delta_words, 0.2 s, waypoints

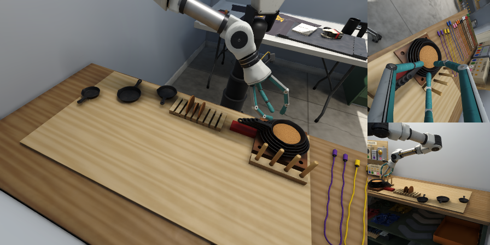R 347 444 474, 59 75 -29, -4 -33 -94, 32, tips 0 -23 199, 19 11 200, -19 11 200. Base. Camera 596, 4 73 68, 100 -6 0

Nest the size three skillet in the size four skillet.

R left 51 down 2 away 20 tipaway 1 cw 7 tipleft 3 open 29t500484500i515508500m486508500 B500500500
